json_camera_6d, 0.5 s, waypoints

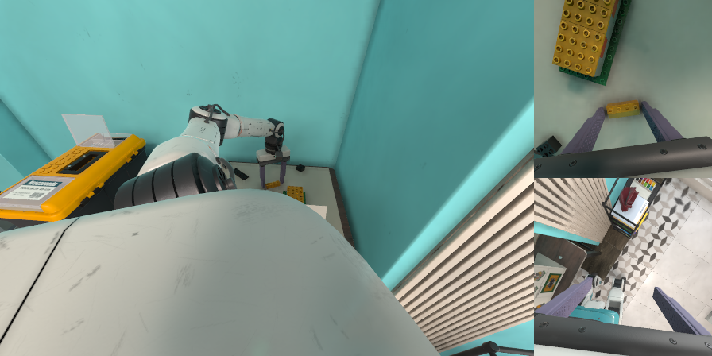R 303 237 9, 0 77 64, 29 61 -73, 128. L 25 19 879, 0 77 64, -94 22 -27, 78. Base. Head 73 40. Camera 607, 0 -77 -64
{"right": {"position": [0.303, 0.237, 0.009], "rotation": [0.958, -0.184, 0.221, 0.287, 0.614, -0.735], "gripper": 0.128}, "left": {"position": [0.025, 0.019, 0.879], "rotation": [0.345, 0.599, -0.722, -0.938, 0.219, -0.267], "gripper": 0.078}, "base": [0.000, 0.000, 0.000], "head": [1.280, 0.694]}

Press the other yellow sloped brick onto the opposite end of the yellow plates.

{"right": {"position": [0.303, 0.237, 0.009], "rotation": [0.958, -0.184, 0.221, 0.287, 0.614, -0.735], "gripper": 0.128}, "left": {"position": [0.025, 0.022, 0.882], "rotation": [0.344, 0.601, -0.721, -0.939, 0.218, -0.266], "gripper": 0.053}, "base": [0.000, 0.000, 0.000], "head": [1.280, 0.694]}
